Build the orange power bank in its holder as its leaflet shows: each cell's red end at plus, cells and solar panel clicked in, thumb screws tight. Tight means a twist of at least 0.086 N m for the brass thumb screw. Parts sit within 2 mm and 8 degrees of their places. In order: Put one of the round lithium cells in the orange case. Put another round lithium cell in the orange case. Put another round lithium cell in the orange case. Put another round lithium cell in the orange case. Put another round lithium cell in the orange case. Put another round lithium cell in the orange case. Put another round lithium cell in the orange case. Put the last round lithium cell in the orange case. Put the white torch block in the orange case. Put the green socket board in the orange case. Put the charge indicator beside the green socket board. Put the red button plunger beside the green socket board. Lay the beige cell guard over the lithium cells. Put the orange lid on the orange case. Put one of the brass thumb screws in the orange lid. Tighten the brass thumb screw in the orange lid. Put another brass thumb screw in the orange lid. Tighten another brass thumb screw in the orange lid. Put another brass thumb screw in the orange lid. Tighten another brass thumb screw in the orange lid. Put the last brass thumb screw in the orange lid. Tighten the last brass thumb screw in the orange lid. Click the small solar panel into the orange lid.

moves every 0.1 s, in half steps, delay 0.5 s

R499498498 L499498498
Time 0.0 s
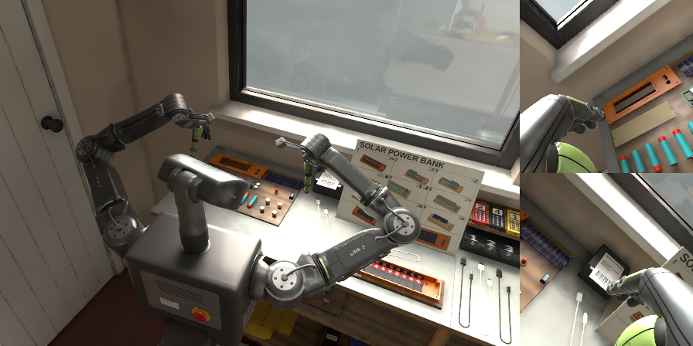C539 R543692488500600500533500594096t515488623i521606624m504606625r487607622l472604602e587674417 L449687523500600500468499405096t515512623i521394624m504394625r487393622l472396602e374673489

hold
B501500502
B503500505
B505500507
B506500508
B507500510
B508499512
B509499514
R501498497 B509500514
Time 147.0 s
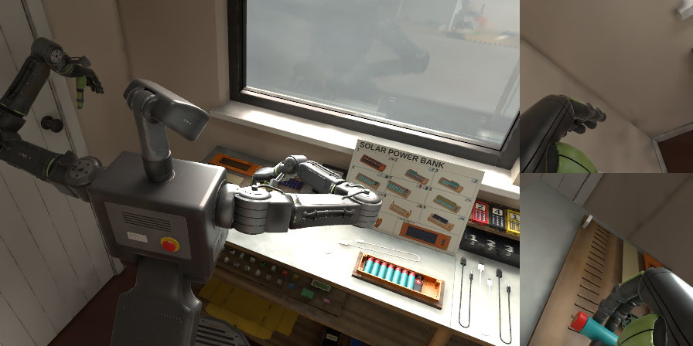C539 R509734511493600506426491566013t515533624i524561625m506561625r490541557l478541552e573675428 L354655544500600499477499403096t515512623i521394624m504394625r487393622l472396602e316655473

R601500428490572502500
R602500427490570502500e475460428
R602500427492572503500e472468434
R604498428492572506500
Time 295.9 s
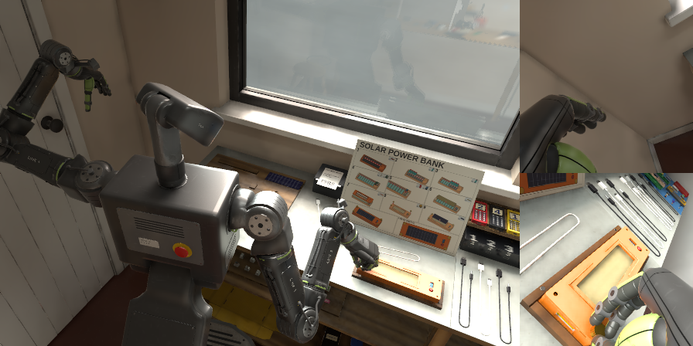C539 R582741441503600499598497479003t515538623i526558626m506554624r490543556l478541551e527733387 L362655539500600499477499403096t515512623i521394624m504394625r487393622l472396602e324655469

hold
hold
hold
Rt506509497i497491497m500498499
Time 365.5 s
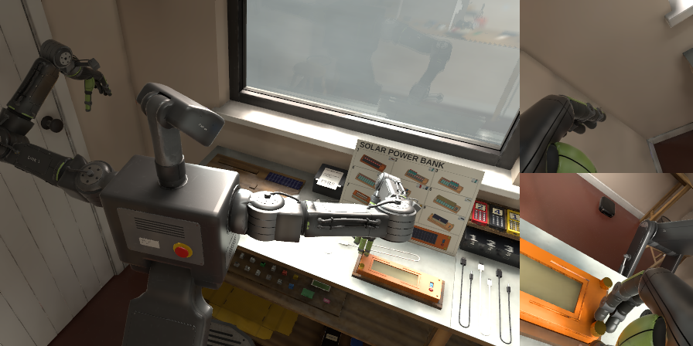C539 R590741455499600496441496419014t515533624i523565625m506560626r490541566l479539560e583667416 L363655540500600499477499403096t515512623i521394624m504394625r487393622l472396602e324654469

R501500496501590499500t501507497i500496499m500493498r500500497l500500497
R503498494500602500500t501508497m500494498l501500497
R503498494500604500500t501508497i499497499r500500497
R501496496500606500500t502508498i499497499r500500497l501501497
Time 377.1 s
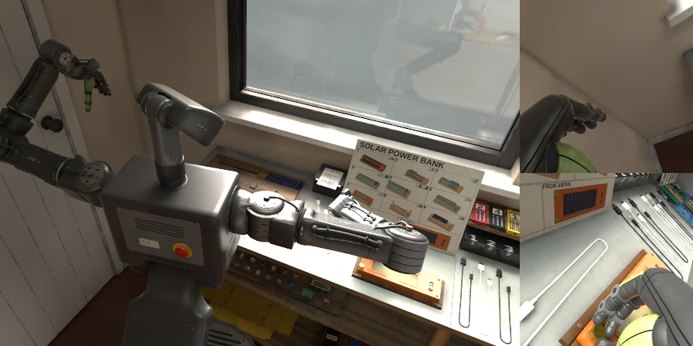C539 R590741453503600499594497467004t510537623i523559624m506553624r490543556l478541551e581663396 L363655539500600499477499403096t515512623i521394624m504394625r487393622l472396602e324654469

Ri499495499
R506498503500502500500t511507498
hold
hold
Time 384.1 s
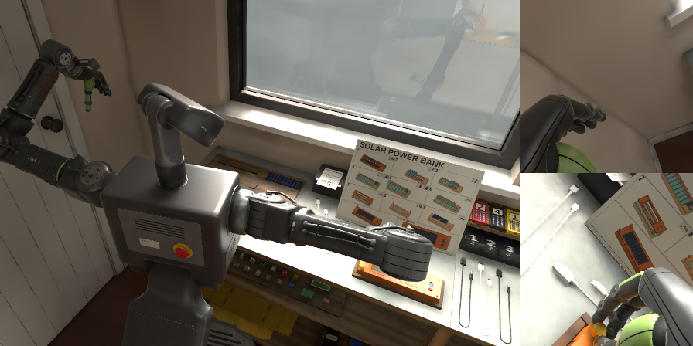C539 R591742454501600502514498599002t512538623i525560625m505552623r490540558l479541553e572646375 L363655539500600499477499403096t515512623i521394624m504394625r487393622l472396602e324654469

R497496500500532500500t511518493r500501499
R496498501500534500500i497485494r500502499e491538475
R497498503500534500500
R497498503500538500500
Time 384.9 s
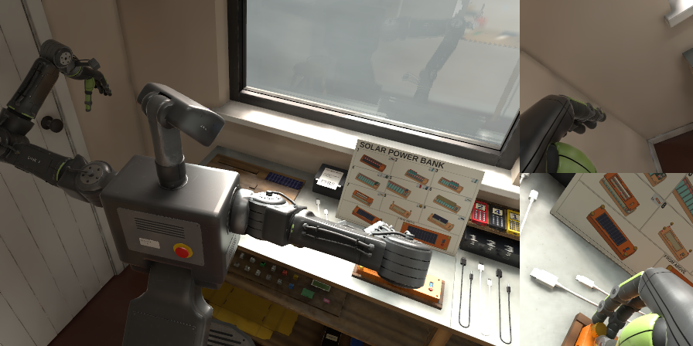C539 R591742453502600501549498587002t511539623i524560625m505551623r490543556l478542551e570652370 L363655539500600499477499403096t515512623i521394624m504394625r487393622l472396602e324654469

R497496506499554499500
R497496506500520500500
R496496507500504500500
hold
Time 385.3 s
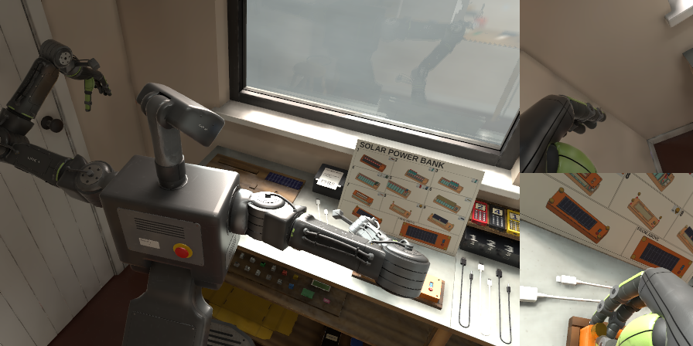C539 R591742453502600501584498554001t511539623i524559625m505551623r490543556l478542551e573658374 L363655539500600499477499403096t515512623i521394624m504394625r487393622l472396602e324654469

hold
R496496507499518501500
R494496509499532501500
R494496509500522500500t515518493i497485494
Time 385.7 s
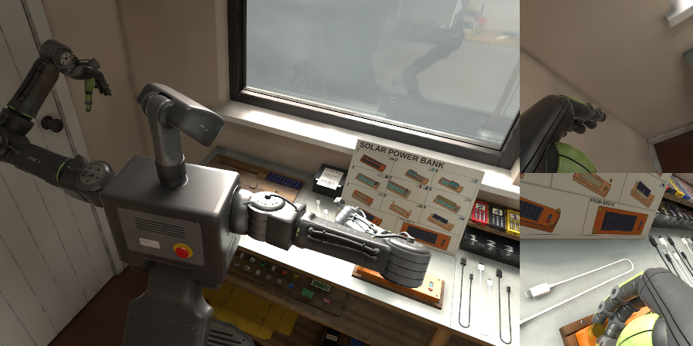C539 R591742453503600501597496524000t511540623i524559625m506550623r490543556l478542551e576660380 L363655539500600499477499403096t515512623i521394624m504394625r487393622l472396602e324654469

R497496509500508500500
hold
hold
R496496510500516500500
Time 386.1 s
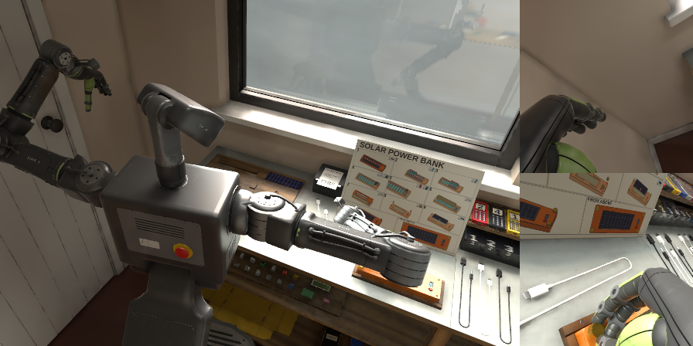C539 R591742453503600500599497515000t511540623i524559625m506550623r490543556l478542551e577661383 L363655539500600499477499403096t515512623i521394624m504394625r487393622l472396602e324654469

R496496510500532500500
R497496511501524501500
hold
Rt506518493i499490497m500495498
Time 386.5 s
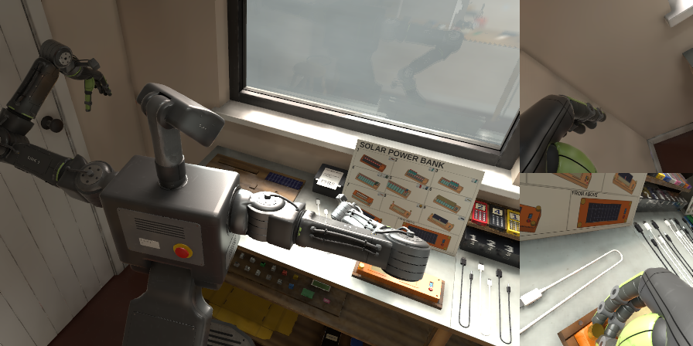C539 R591742453504600499600496508000t511540623i524558625m506550623r490543556l478542551e578661384 L363655539500600499477499403096t515512623i521394624m504394625r487393622l472396602e324654469

hold
R497496511500502500500
R497496511500516500500
R496496513500528500500
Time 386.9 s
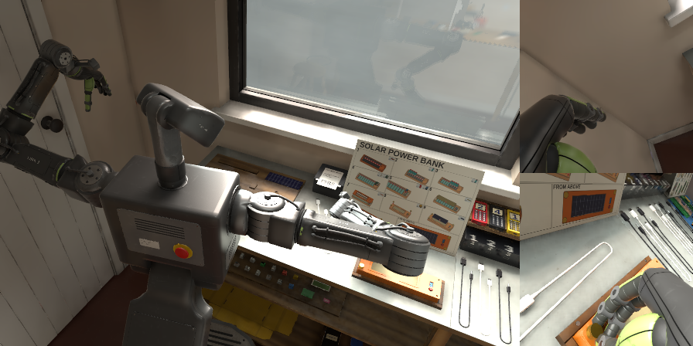C539 R590742452504600499600496492000t512540623i523557625m506550623r490543556l478542551e579662388 L363655539500600499477499403096t515512623i521394624m504394625r487393622l472396602e324654469

R496496513500522500500
R497496511
hold
Ri497489496m499493496
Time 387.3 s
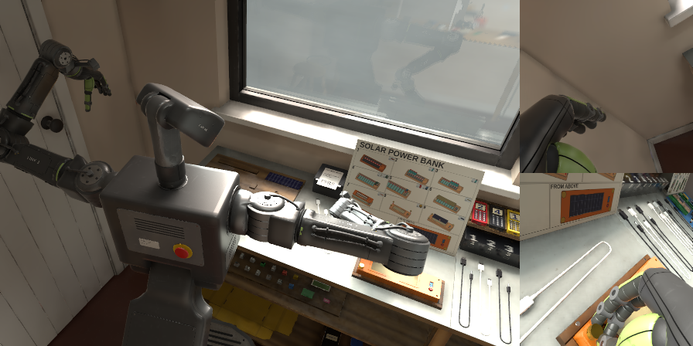C539 R590742453504600499599496490000t510541623i524558625m506551623r490543556l478542551e580662390 L363655539500600499477499403096t515512623i521394624m504394625r487393622l472396602e324654469

hold
R497496511500498503500t507510496i498494497m500498498r500499502l500499501
R497496511500496503500t506498500i500501499m501506501r500499504l500499503
Rt506489502i500506500m501512502r500496507l501498507
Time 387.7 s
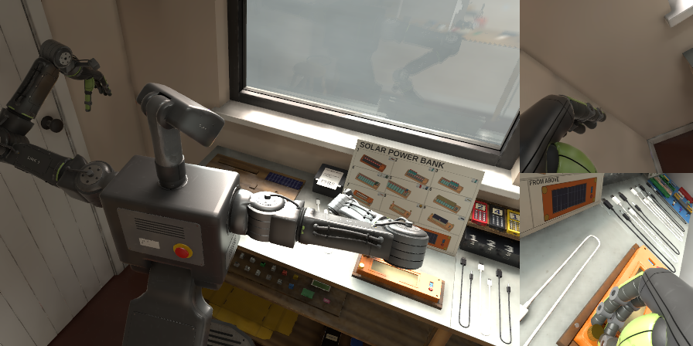C539 R590742453504600499597495477000t509542622i524557625m506551624r490543556l478542551e581663393 L363655539500600499477499403096t515512623i521394624m504394625r487393622l472396602e324654469

R497494511500490500500t507487502i500507500m500511502r500498508
R500496508500458500500t508488502
R500500500499424501500m500503500l500500502
R500500494499406501500t500499500l500500502e464484408
R501498493500404500500t499502500i500499500
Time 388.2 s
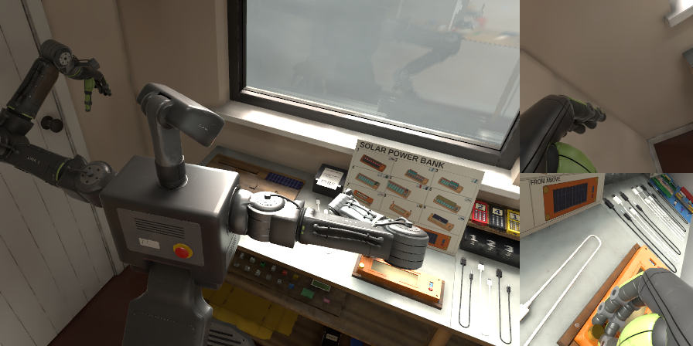C539 R590742453504600499598496478001t509540622i524559625m506554624r490542559l478541553e580663393 L363655539500600499477499403096t515512623i521394624m504394625r487393622l472396602e324654469

R500498494500404500500
R501498496500410500500
R503498500501444499500
R503498500
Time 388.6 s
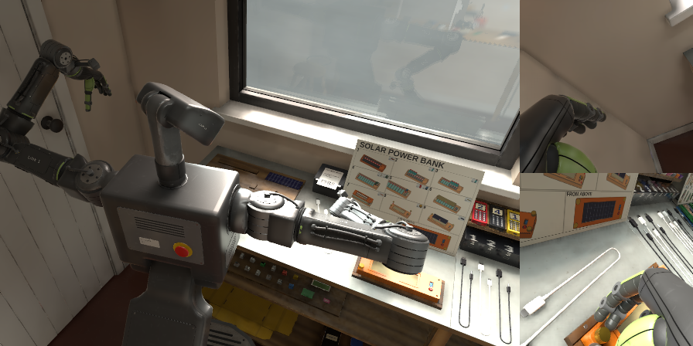C539 R590742455503600500599497517022t516527624i523565625m506564625r490540565l479539559e576660381 L363655540500600499477499403096t515512623i521394624m504394625r487393622l472396602e324654469

R501498499501496501500
hold
R500500500500500500500
hold
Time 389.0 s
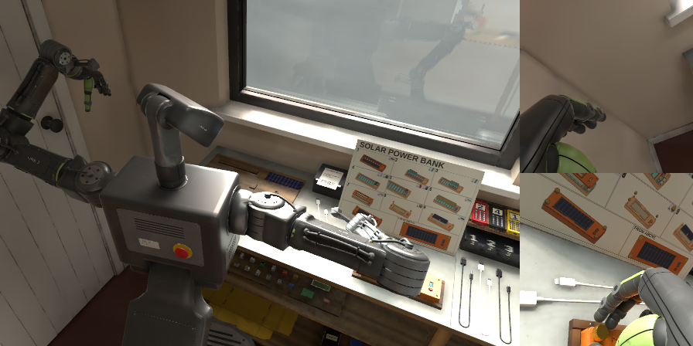C539 R590742454503600501568498574020t515529624i523564625m506564625r490540566l479539560e571654370 L363655539500600499477499403096t515512623i521394624m504394625r487393622l472396602e324654469

hold
R500500500500502500500t500505500i500497500m500495500
hold
R500498500500504500500t500505500i500496500m500495500
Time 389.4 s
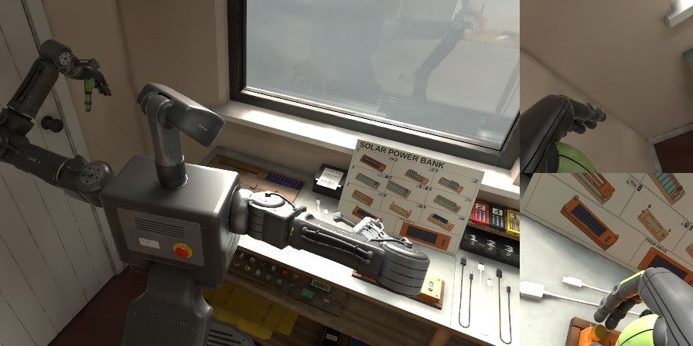C539 R591741454502600501564497576020t515529624i523564625m506564625r490540566l479539560e570654370 L363655539500600499477499403096t515512623i521394624m504394625r487393622l472396602e324654469

Rt499505500i500496500m500495500
R500498500500504500500t499500500i500496500m500495500
R500500500500508500500i500501500m500495500
R499500501499534501500t500507498i500498499m500498499
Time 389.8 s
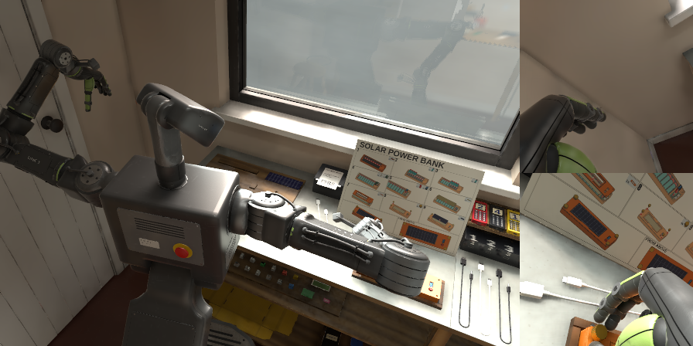C539 R590742454503600501565497576014t516533624i523562625m507561625r490540566l479539560e570654370 L363655539500600499477499403096t515512623i521394624m504394625r487393622l472396602e324654469

R497500500499562501500t502517495i499494498m499495497r500500498l500500498
R497500503500576500500t503524491i498489496m499492495r500500497l501500497
R499498504501574499500t504524490i498488496m499490494
R500498503499548499500t506522491i497487496r500500497l501501497
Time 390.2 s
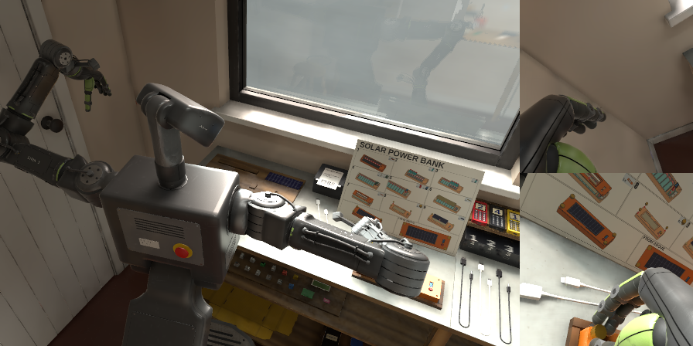C539 R591742454503600501568497573010t515533625i524560626m507556626r490540566l479539560e570655370 L363655539500600499477499403096t515512623i521394624m504394625r487393622l472396602e324654469

Rt508522491r500500497
Rl500500498
Rt510522491r500500497l500500498
R501498501500504500500
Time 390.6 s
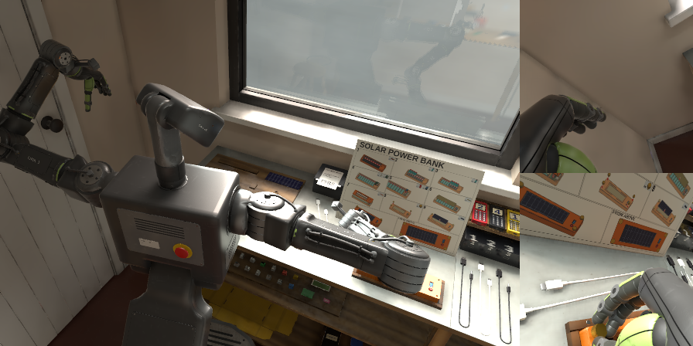C539 R590742454503600501595497531004t511538624i524559625m506555624r490540563l479539557e575659378 L363655539500600499477499403096t515512623i521394624m504394625r487393622l472396602e324654469

R501498501500518500500t511522491i498488495r500501497l500501498
R501498501500530500500
R501498501500524500500
Rt511522491i496488495m500493497r500501499l500501498
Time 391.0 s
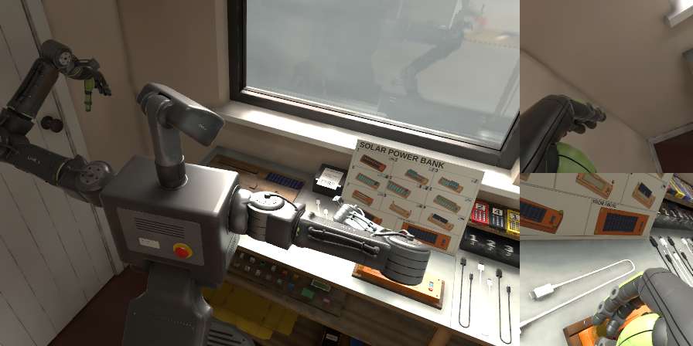C539 R590742454503600500597497524004t511538624i524559625m506555624r490540560l479540555e576660381 L363655539500600499477499403096t515512623i521394624m504394625r487393622l472396602e324654469

hold
hold
R501498501500518500500t512523491r499501499
R500498503500532500500
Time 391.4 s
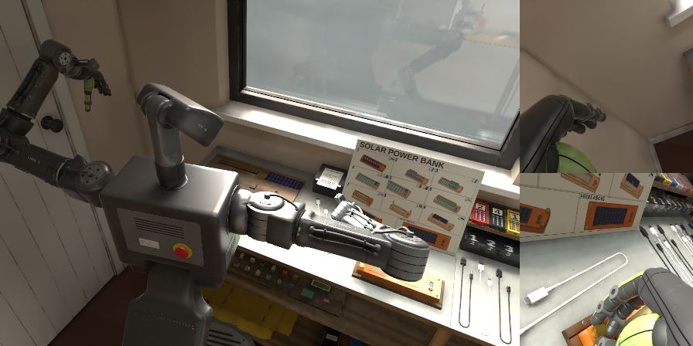C539 R590742454503600499600497509003t511538624i525558625m506554623r490541558l478541553e578661385 L363655539500600499477499403096t515512623i521394624m504394625r487393622l472396602e324654469

R500498503500524500500t512523490i497486494m500497498r500501499
hold
Ri497484494m500499500
hold
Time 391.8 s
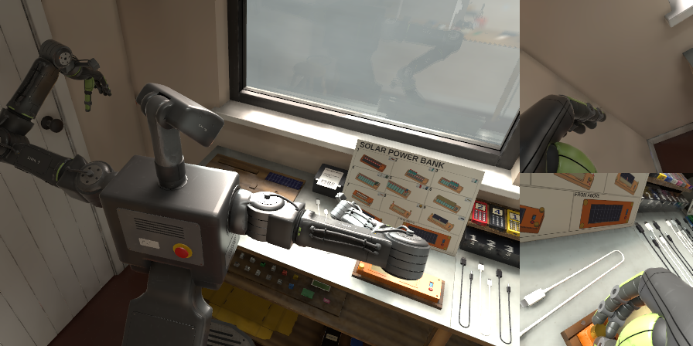C539 R590742453503600499600497503003t512538624i524560625m506552623r490542557l478542551e578661386 L363655539500600499477499403096t515512623i521394624m504394625r487393622l472396602e324654469

R503498503500504500500
R501498504500518500500
R501498504500530500500t513522490i497483493
R501498504500524500500
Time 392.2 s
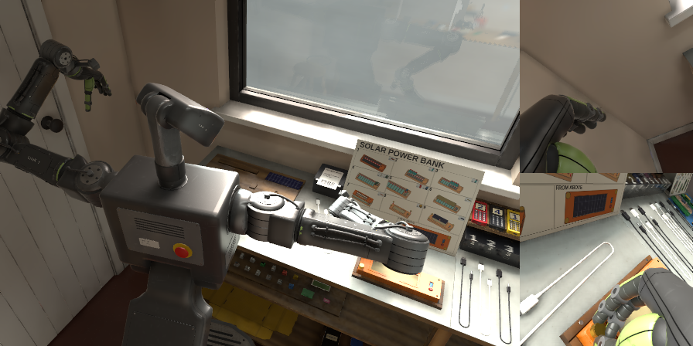C539 R590742453503600499600497493002t512539623i523560625m506551622r490543556l478542551e579662389 L363655539500600499477499403096t515512623i521394624m504394625r487393622l472396602e324654469

hold
Rt514520491i497484493m499496497
hold
Rt511515494i498488495m500497498
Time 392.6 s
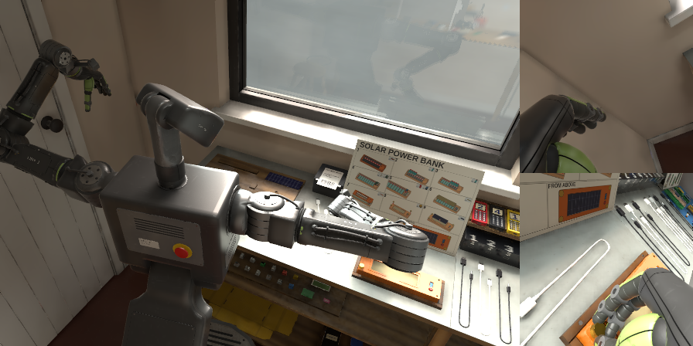C539 R590742453503600499598497482001t512539623i524560625m506551623r490543556l478542551e580663392 L363655539500600499477499403096t515512623i521394624m504394625r487393622l472396602e324654469

Rt504506499i500496499m500500501
Rt500499500i501501500m501502501
Rt500497500i500503500m500505501
Rt501496500i500505500m501506501
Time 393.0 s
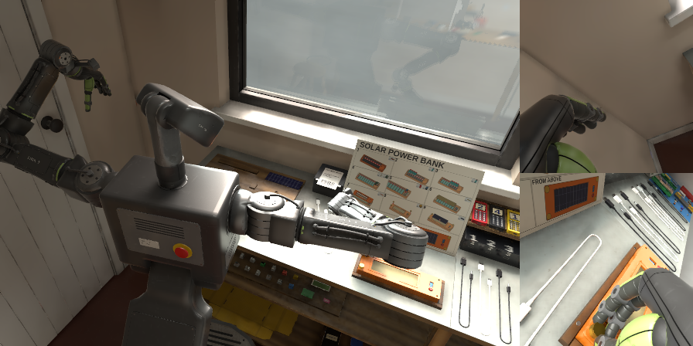C539 R590742453503600498597496477001t512539623i522560625m505550621r490543556l478542551e581663393 L363655539500600499477499403096t515512623i521394624m504394625r487393622l472396602e324654469

Rt503491500i500508500m500514502r500500503l500498504
Rt504491500i500504500m501515502r500499504l500499503
Rt503494501i501500500m500513502r500498507l501498506
R500496500t502498501m500503501r500499504l500500503
R500480500i500498500r499501504l500500503
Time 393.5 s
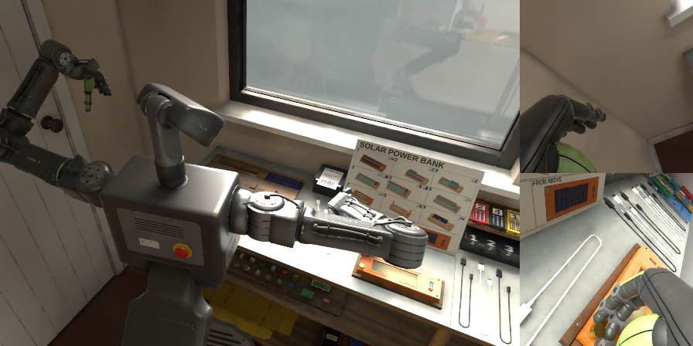C539 R590741454503600498597496477008t511535624i523563625m506553622r490543556l478542551e581663394 L363655539500600499477499403096t515512623i521394624m504394625r487393622l472396602e324654469

R496466501500496500500t500501500m500497500r500500502l500500502
R479468519500478500500t500501500r500500502
R461476537500458500500
R444488554500440500500r500499501l501500501
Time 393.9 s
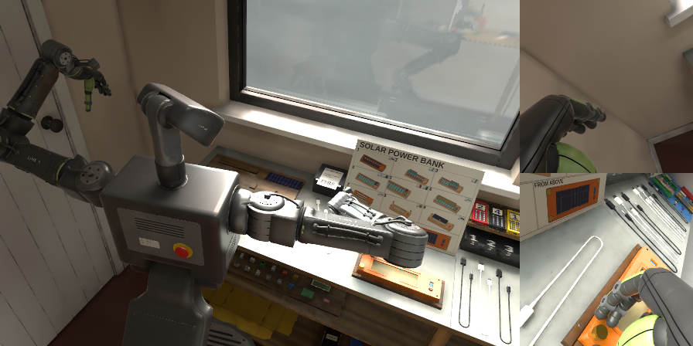C539 R590741454503600499597497477025t515527624i524566625m506569625r490541562l478540556e581663394 L363655540500600499477499403096t515512623i521394624m504394625r487393622l472396602e324654469

R433496563500430500500r500499501
R429498567500426500500
R427498569501424501500r500500501
R427498569501426501500l500499501
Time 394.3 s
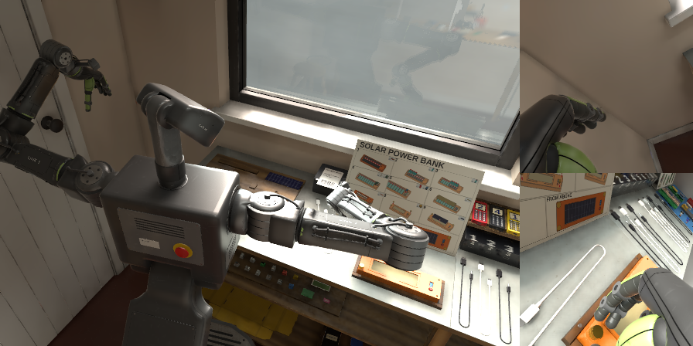C539 R585735458503600499600497493022t515528624i523566625m506566625r490541565l478540558e580662392 L363655539500600499477499403096t515512623i521394624m504394625r487393622l472396602e324654469

R429498567501426501500
R430500569501424501500
R430500569501424501500e508500541
R430498569500426500500e506498551
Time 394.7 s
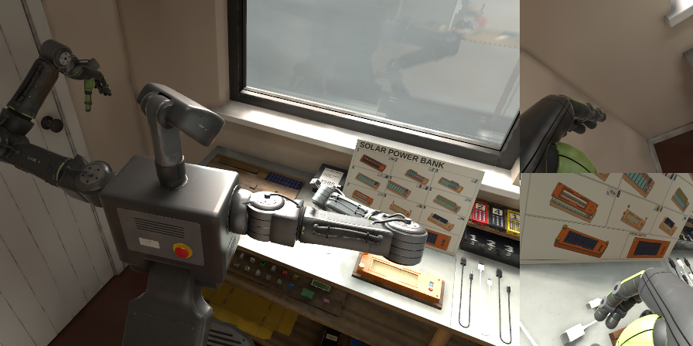C539 R570735473503600500589497546022t515528625i523566625m506566625r490540566l479540559e581663397 L363655540500600499477499403096t515512623i521394624m504394625r487393622l472396602e324654469

R430496569500426500500e505498558
R430498569501424501500e502498561
R431498567501426501500
R436502563501432501500
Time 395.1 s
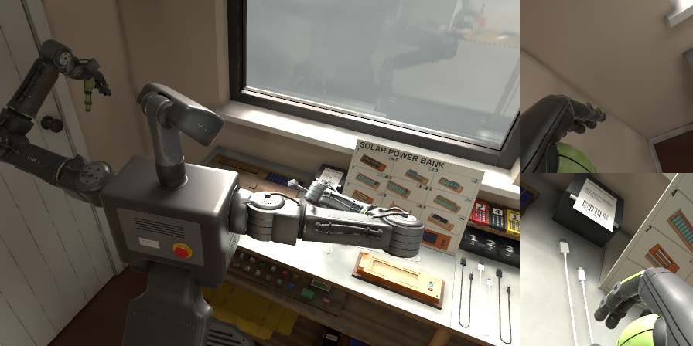C539 R554735488502600501550498587022t515528625i523566625m506566625r490540566l479539560e582664405 L363655540500600499477499403096t515512623i521394624m504394625r487393622l472396602e324654469

R444508557501440501500
R459516541501456501500
R475522526501472501500
R489514511501486501500
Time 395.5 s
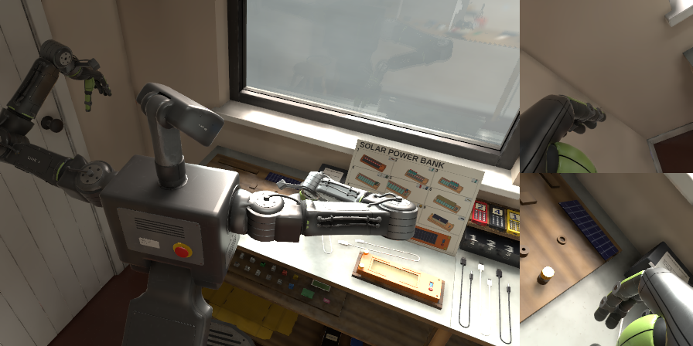C539 R539735502501600501496499600022t515528625i523566625m506566625r490540566l479539560e583664419 L363655540500600499477499403096t515512623i521394624m504394625r487393622l472396602e324654469

hold
hold
hold
hold
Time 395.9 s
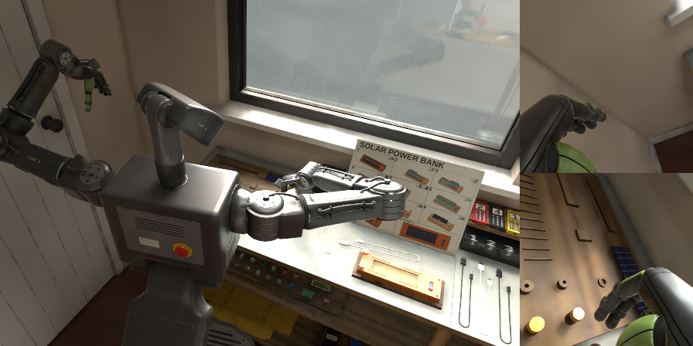C539 R529739512500600501462499592022t515528625i523566625m506566625r490540566l479539560e580664432 L362655540500600499477499403096t515512623i521394624m504394625r487393622l472396602e324654469

hold
hold
R501498496
hold
